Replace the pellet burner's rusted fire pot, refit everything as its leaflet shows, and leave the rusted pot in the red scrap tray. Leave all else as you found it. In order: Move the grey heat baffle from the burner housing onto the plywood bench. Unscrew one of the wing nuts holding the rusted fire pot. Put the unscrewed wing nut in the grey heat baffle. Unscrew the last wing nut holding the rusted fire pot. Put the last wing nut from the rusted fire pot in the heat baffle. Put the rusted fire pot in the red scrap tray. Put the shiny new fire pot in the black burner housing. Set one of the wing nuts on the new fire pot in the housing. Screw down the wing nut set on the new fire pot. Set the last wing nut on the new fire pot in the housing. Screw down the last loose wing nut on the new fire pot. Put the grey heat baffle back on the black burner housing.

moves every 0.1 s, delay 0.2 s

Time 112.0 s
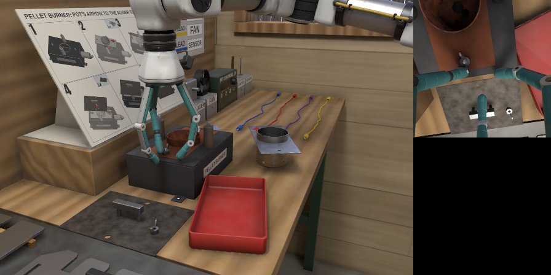C520 R480571420500600500543500410044t500469700i524514700m476514700e556497473

R514499505500501500500t500504499
R511499509t500503500
R509499512t500503500
R503499515
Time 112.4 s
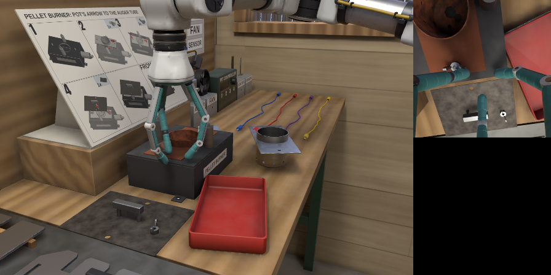C520 R485571422500600500543500410040t500475699i524514700m476514700e559497476

R498499515t500498500
R492499513t500496500
R488499509500500500500t500495501
R485498504t500493502
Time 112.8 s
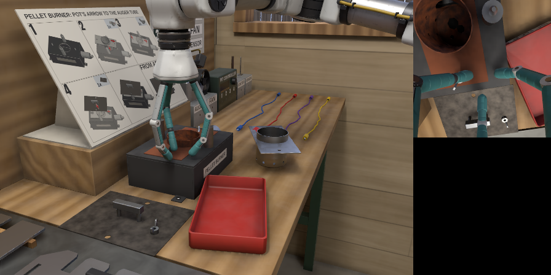C520 R485571426500600500542500409038t500479698i524514700m476514700e561498478

R484498499t500491502
R485499493t500492501
R486499489t500491501
R489500485t500492501
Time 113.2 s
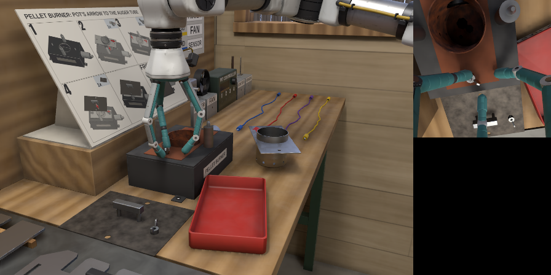C520 R481570427501600500542500409041t500475699i524514700m476514700e558498476

R495499482e493498491
R502498481t500502500e496496494
R508498483t500504500
R512498488t500507499
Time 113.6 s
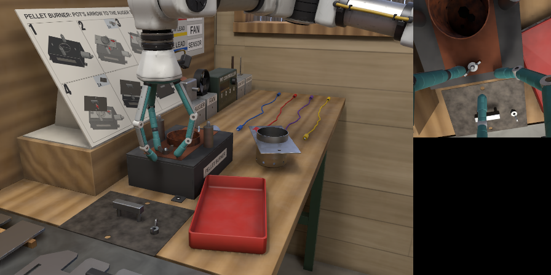C520 R478571423500600500542500409048t500465700i524514700m476514700e555498472

R515499492t500508499
R516499498t500510499
R516499502t500509499
R514499508t500506499
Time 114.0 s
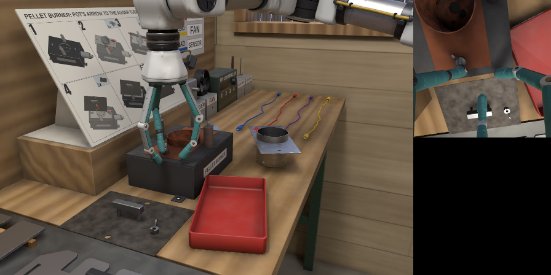C520 R482571420500600500543500410044t500470700i524514700m476514700e557497474

R511499512
R505499515
R499499515t500498500
R493499514t500496501
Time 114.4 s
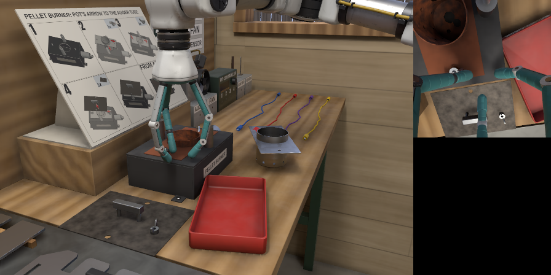C520 R486571424500600500543500410038t500479698i524514700m476514700e560497478

R489499510t500494501
R485499505t500492501
R484499500t500491501
R484499495t500492501
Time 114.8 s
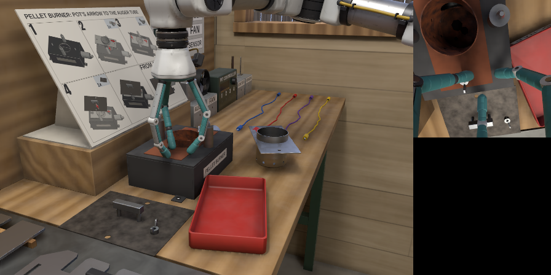C520 R483571427500600499542499409039t500477698i524514700m476514700e560498478

R486499491t500492502e489498487
R488499486
R492499483t500494501
R500499482t500501500
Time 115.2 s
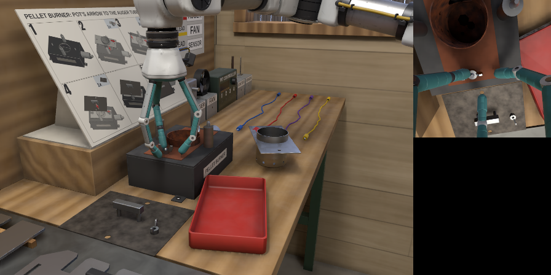C520 R479570426500600500542500409046t500467700i524514700m476514700e557498474

R506498483t500503500
R511499487t500506499
R514499490t500508499
Rt500509498
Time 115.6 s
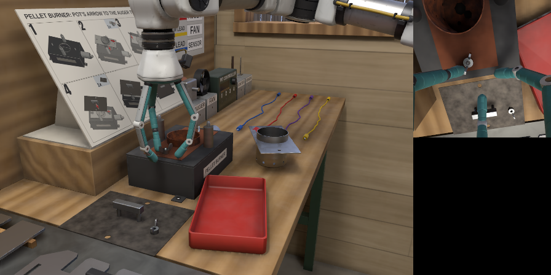C520 R480570421500600500542500409048t500465701i524514700m476514700e555497472

R507499496t500510498
Rt500507499
hold
hold
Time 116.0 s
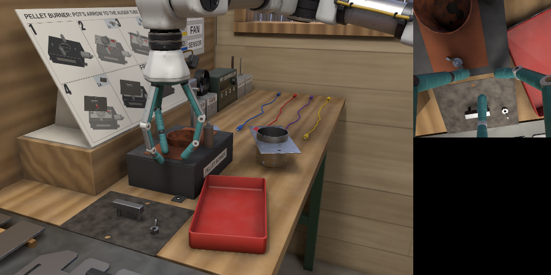C520 R482570420500600500543500410041t500475699i524514700m476514700e556497473

hold
R506499501t500499500
R510499504t500498500
R512499508t500497500
R510498511t500497501
